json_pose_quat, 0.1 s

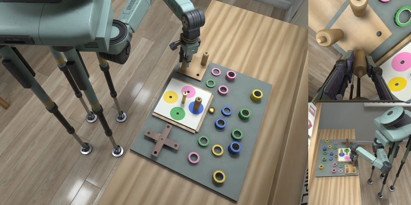R 543 10 953, 0 -1 -100, 34 -94 1, 26. Base. Camera 419 -686 1819, -2 48 -88, 100 3 0
{"arm": {"position": [0.543, 0.010, 0.953], "rotation": [0.003, 0.985, 0.173, -0.002], "gripper": 0.026}, "base": [0.000, 0.000, 0.000]}

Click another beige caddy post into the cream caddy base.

{"arm": {"position": [0.541, -0.006, 0.976], "rotation": [0.002, 0.985, 0.173, -0.002], "gripper": 0.001}}
